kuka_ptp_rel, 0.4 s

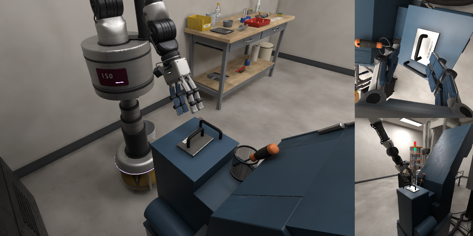R joints -40 41 113 0 -7 -97, 470 366 1100, 41 34 -84, -57 -63 -53, 64. Torso joints 272. Camera 1033 359 1485, -79 -4 -61, -4 100 -2

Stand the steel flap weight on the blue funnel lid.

PTP_REL {A1 0.02, A2 -3.88, A3 1.44, A4 -0.40, A5 2.46, A6 0.39}
GRIP(75.3)
